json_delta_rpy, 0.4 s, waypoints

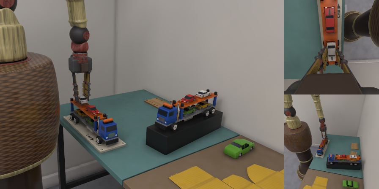R 384 50 130, 0 0 -100, -98 22 0, 30. Base. Camera -354 -944 573, 72 62 -33, 66 -75 4

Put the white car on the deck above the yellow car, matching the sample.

{"arm": {"position": {"x": 1.2, "y": -1.7, "z": -0.7}, "rotation": {"roll": -0.1, "pitch": 0.0, "yaw": 0.2}, "grip": 0.16}}
